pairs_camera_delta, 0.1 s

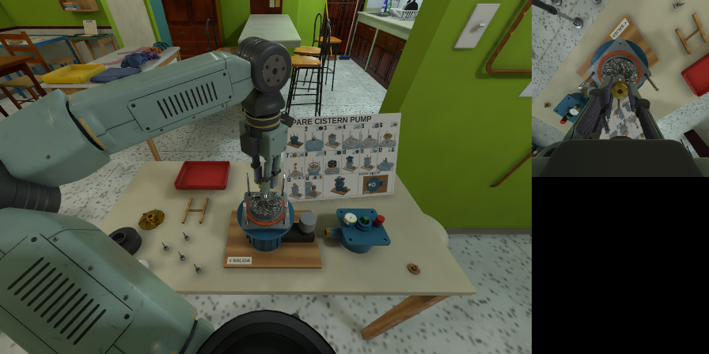R -5 7 485, 0 73 68, -72 -47 51, 24. Base. Head 0 43. Camera 592, 0 -73 -68

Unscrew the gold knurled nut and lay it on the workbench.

position x=-35 y=-10 z=-17 rotation rx=+0.0 ry=+5.5 rz=+5.1 grip=-11 | base forward=+0 left=+0 turn_left=+0.0
